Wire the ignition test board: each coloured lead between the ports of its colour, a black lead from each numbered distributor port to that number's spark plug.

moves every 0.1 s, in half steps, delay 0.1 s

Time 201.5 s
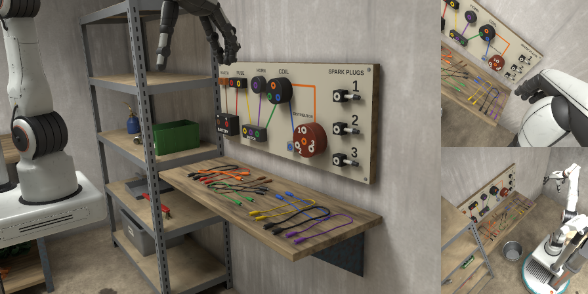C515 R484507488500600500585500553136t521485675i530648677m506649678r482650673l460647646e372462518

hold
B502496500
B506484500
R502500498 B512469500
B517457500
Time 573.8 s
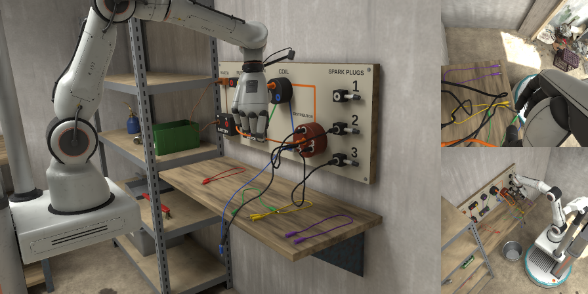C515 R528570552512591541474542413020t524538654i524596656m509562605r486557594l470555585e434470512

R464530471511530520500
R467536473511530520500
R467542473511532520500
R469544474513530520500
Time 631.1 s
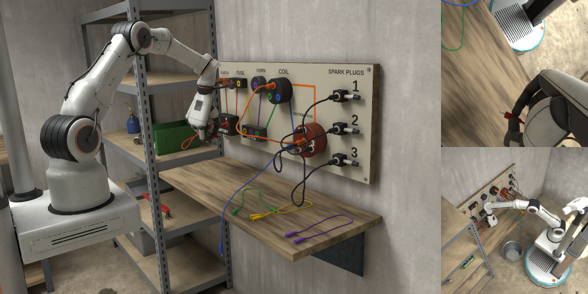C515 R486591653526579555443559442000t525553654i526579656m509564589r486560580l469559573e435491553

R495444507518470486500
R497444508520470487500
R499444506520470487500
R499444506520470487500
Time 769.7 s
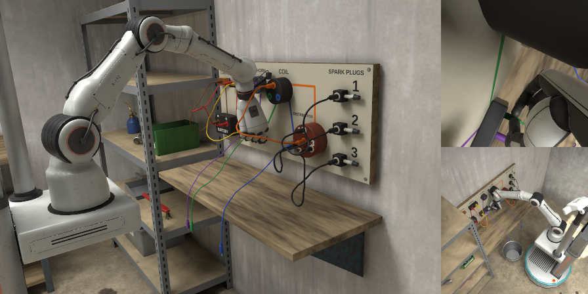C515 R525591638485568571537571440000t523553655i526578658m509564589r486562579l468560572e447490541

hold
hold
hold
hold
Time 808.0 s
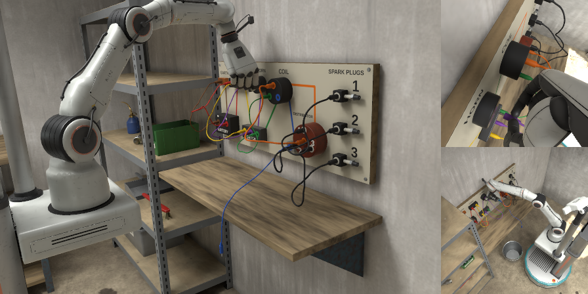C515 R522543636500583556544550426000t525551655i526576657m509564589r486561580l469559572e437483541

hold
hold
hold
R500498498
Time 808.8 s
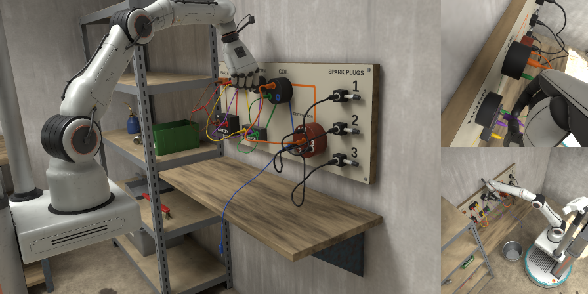C515 R522543637500583556544550426000t524551655i526576657m509564589r486561580l469559572e438484542

R502500498
R502500498t503522488i504479486m500500499r500501499
R502498498t502518491i503483489m500501497r499501497l500501498
R502498498t502514493i503487492
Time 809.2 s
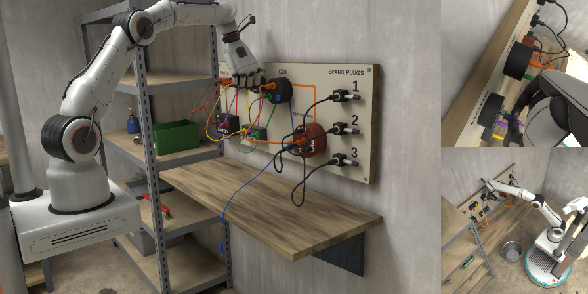C515 R523543638500583556544550426000t525551655i527576657m509564588r486561579l469559572e439485543

Rm500500499r500501499l500501499
Rt502516491i501483489m500500501r500500501l501500501
Rt503518490i499480486m500499502
Rt504521489i500477484l501499501
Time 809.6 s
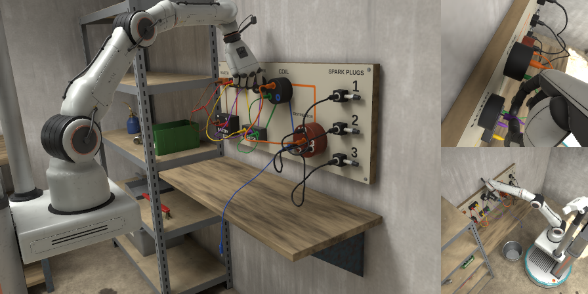C515 R524543638500583556543551425000t523552655i528577658m509565587r486562579l468560571e439486543

Rt505523486i503475482
Rt506525485i505474481m500500501
Rt506524486i505475483
Rt505520489i504479486m500501499r500500499
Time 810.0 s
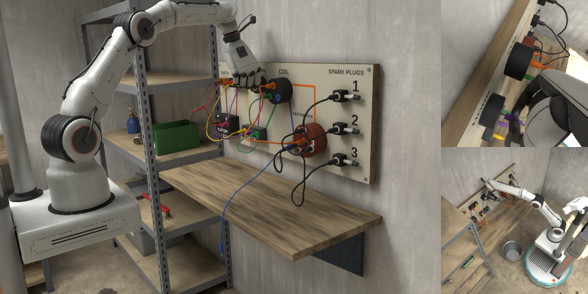C515 R524543638500583556544550426000t523552655i526577658m509564588r486562579l468560571e439486543

Rt505516491i504482489m500501497r500501498l500501499
Rt504512494i502486492m500501498
R499498496497500504500t504511494i502487492r500500499
R501498496495502507500t504512494m500499502r500500501l501499501
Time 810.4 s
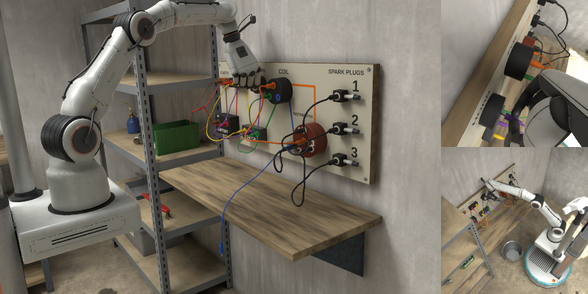C515 R524543638500583556544550426000t523551655i526577658m509565586r486562577l468560570e439486543

R503500496493502509500t504515493i503485491r500499501
R503500496494502511500t505518491i504483489
R504500497497502508500t505520490i504481488m500500501l501500501
R504502497t505523488i505478486
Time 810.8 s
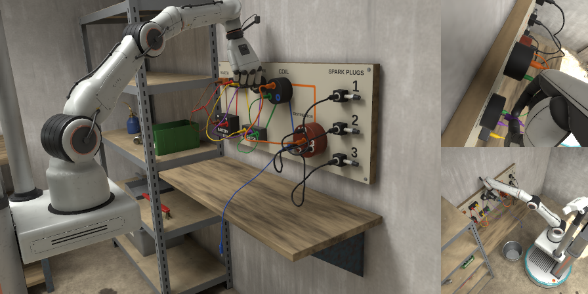C515 R524542638495585552539550423000t523551655i526577657m509564588r486561579l468559571e444493548

R504502497t506525486i506476484
R504502499t506526485i505475482
R506502499
R506502499i506475483
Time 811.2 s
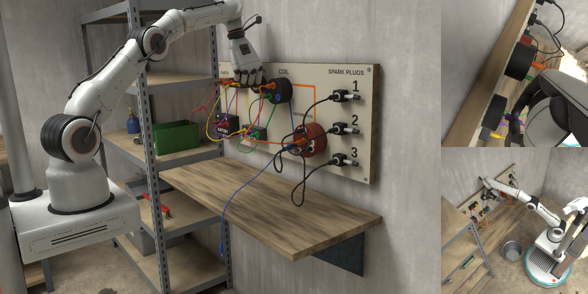C515 R525543639495585552538550422000t523552655i526577657m509564589r486561579l469560572e446496550

hold
R506500499
R506500499
R508502499t506525486i506474482
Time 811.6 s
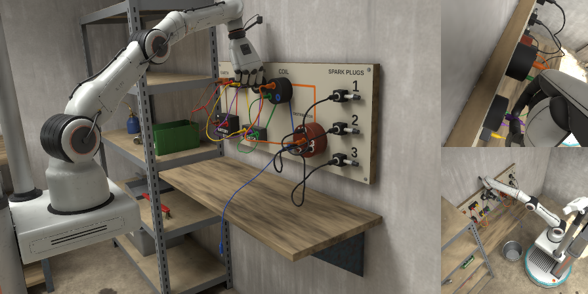C515 R525543639495585552538550422000t522552654i526577658m509564589r486561579l469560572e447498551

R510502499
R510502499
hold
hold
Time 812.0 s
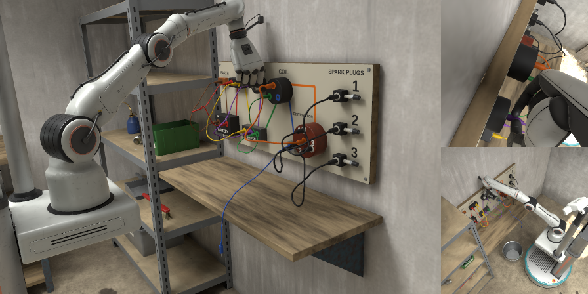C515 R526543640495585552538550422000t519553654i526577658m509564589r486561579l469560572e449501553

hold
hold
hold
hold
hold
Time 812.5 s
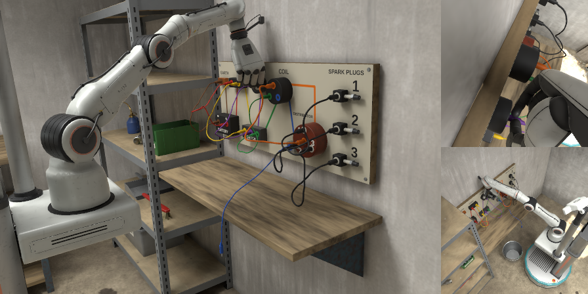C515 R527543640495585552538550422000t520552654i526577658m509564589r486561579l469560572e449502553

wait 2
R497500494
R497502494
R495504493
R495506493
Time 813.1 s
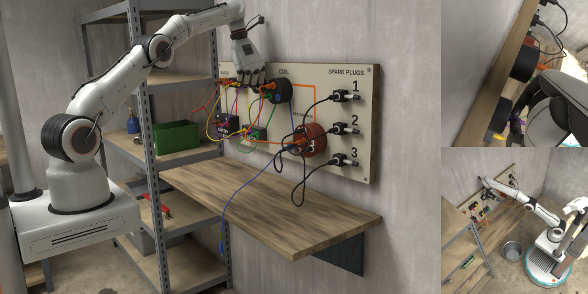C515 R527543640495585552538550422000t521552654i526577658m509564589r486561579l469560572e449502553

R495508493
R495508493
R495508493
hold
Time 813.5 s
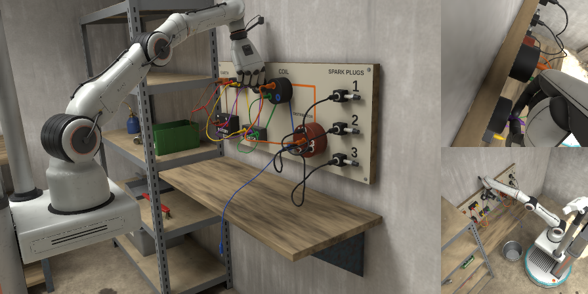C515 R527543640495585552539550422000t521552654i526577658m509564589r486561579l469560572e448500552

hold
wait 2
R495506493500502502500
R495504495
R499502496497502504500
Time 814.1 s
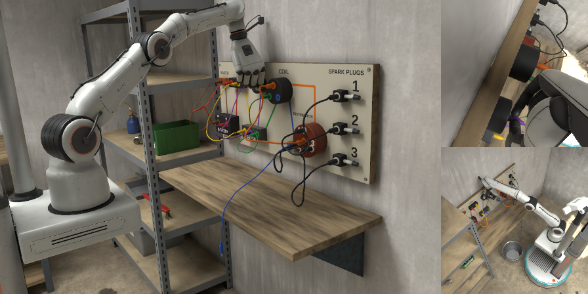C515 R527543640495585552538550422000t521552654i526577658m509564589r486561579l469560572e448500552

R498504498497504504500e536610545
R498506498
R498508498502500500500e505526509
Re498504502
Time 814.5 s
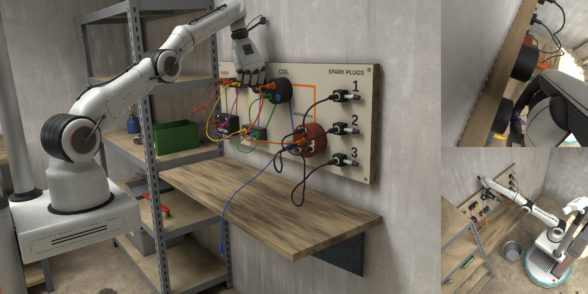C515 R527543641495586552535550421000t520553654i526578658m509564589r486561579l469560572e453514558

hold
hold
hold
R493506493t507518490i505479487e487482494
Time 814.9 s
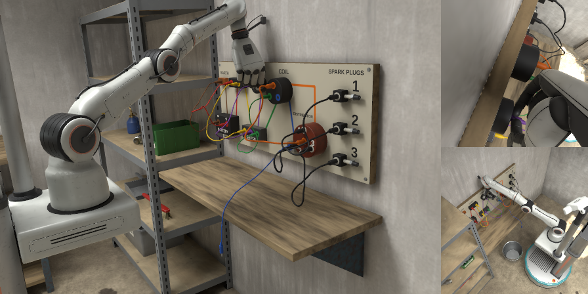C515 R528543641495585552535551421000t519554654i526578658m509564589r486561579l469560572e453513558

R489506492500498498500t502506497i501492496e480454483
R485504490t500499500i500501500
R483504490t500499500
Rt500498500i500502500
